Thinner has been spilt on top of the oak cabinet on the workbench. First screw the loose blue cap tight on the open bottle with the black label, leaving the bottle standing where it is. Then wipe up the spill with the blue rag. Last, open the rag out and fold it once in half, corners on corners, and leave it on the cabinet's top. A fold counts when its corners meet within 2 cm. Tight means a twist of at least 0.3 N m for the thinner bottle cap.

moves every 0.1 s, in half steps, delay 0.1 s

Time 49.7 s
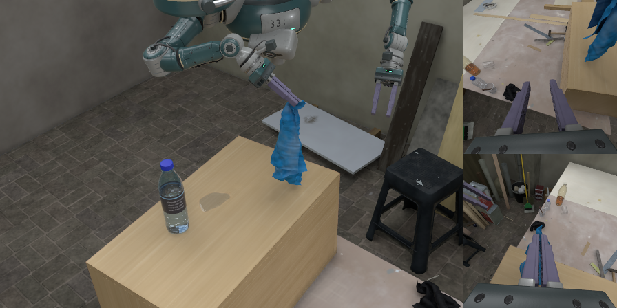C536 R529706584571565472463500407002e434680614 L595741615470564429408500539034e621670702

hold
hold
hold
hold
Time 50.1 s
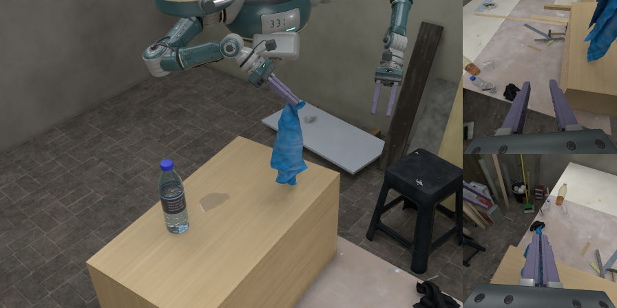C536 R529706584571565472463500407002e434680614 L595741615470564429408500539034e621670702

hold
hold
hold
hold
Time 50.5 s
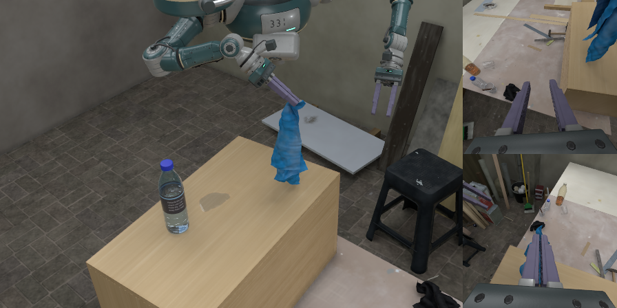C536 R529706584571565472463500407002e434680614 L595741615470564429408500539034e621670702

hold
hold
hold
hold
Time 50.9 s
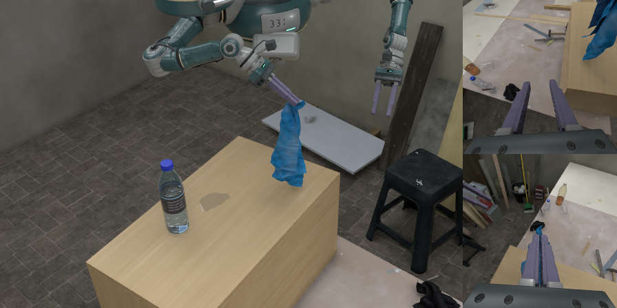C536 R529706584571565472463500407002e434680614 L595741615470564429408500539034e621670702

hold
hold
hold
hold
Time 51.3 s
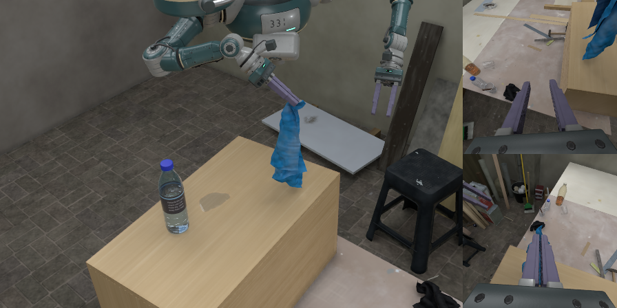C536 R529706584571565472463500407002e434680614 L595741615470564429408500539034e621670702

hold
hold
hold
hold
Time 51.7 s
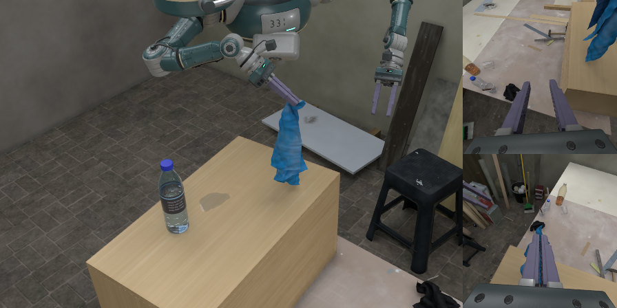C536 R529706584571565472463500407002e434680614 L595741615470564429408500539034e621670702

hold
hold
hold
R492514500
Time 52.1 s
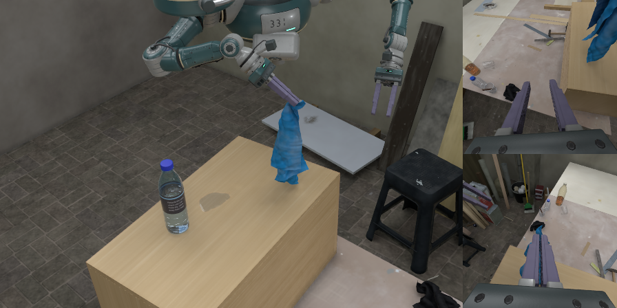C536 R529706584571565472463500407002e434680614 L595741615470564429408500539034e621670702

R479530498498500500500
R465550497
R453566497500502500500
R446576496500506500500
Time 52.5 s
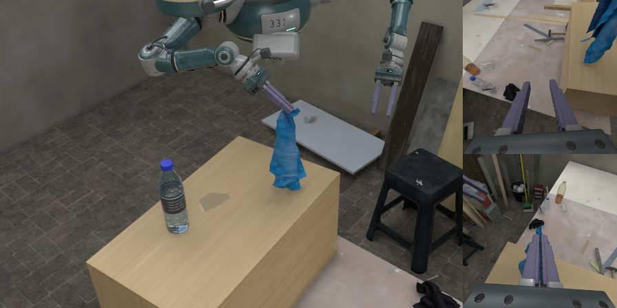C536 R524713584571565471462500407002e430681617 L595741615470564429408500539034e621670702

R446578496500508500500
R446576496500514500500
R444578496500518500500
R446576496500522500500
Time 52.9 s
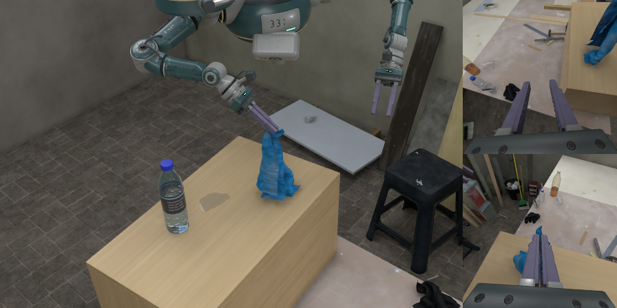C536 R513730583569564466455500411002e422682626 L595741615470564429408500539034e621670702

R448574496500524500500
R448572496500524500500
R451568497500522500500
R451568497500520502500
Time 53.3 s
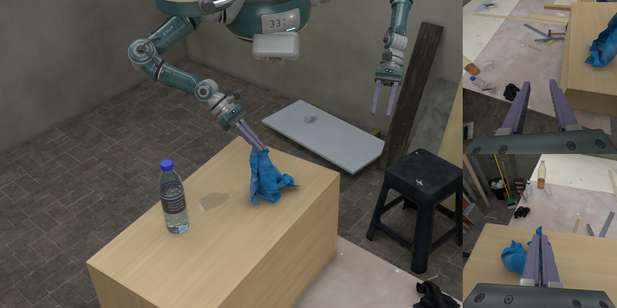C536 R502745582563564455442500419002e419685633 L595741615470564429408500539034e621670702

R451568497498520502500
R451568497498520500500
R447570498500520500500
R442568497500518502500
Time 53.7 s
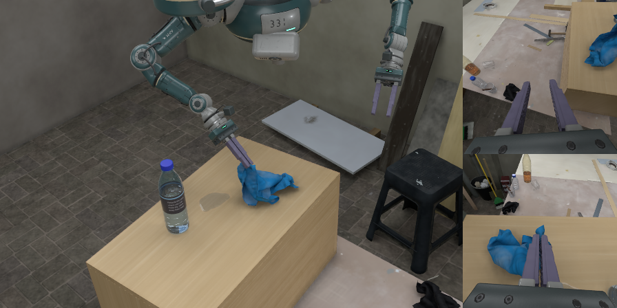C536 R492759582556564447431500428002e419693641 L595741615470564429408500539034e621670702

R442562497500518502500
R443558499500520500500
R443552499500522500500e518538552
R442544497500522502500e519534547
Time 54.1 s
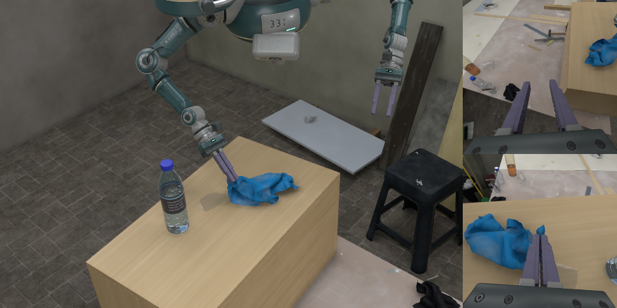C536 R480771581548564440422500437002e421701651 L595741615470564429408500539034e621670702

R440538495500522502500e520528541
R438534496500522500500e519522533
R436532496500524500500
R436528496498524500500
